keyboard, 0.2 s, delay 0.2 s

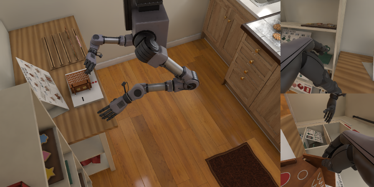R -388 1254 1092, -52 55 -65, 45 -47 -76, 0, tips 15 40 123, 21 56 125, 5 54 125, -12 43 56, -28 40 50. L -212 1181 745, -67 72 18, 50 25 83, 96, tips 15 12 123, 26 -105 124, 5 -106 125, -16 -106 122, -40 -102 103. Base. Camera 1425, -1 81 58, 100 1 0

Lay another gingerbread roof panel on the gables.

R> d1 f9 s5 i1 x1
